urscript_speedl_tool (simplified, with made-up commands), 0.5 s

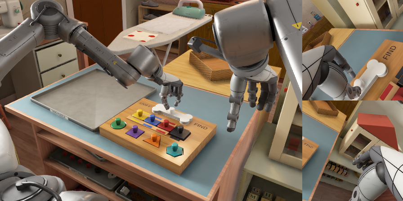R 204 320 500, 0 100 0, 71 0 70, 104, tips 9 -10 133, 25 112 135, 7 113 135, -11 113 131. L 82 523 873, 4 100 3, -84 5 -54, 11, tips 15 -32 134, 17 -71 135, 7 -48 70, -11 -46 62. Camera 611, 0 50 87, 100 -1 0

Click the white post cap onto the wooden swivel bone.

right: speedl(in_tool([0.000, 0.000, 0.000, 0.00, 0.00, 0.00]), a=5)
right: rq_move(0)
right: set_thumb([0.000, 0.000, 0.000])
right: set_index([0.000, 0.000, 0.000])
right: set_middle([0.000, 0.000, 0.000])
right: set_ring([0.000, 0.000, 0.000])
left: speedl(in_tool([-0.008, -0.007, -0.118, -0.22, -0.04, 0.29]), a=5)
left: rq_move(158)
left: set_thumb([-0.006, 0.036, 0.000])
left: set_index([-0.001, -0.036, 0.000])
left: set_middle([-0.002, 0.001, 0.015])
left: set_ring([0.000, 0.002, 0.012])
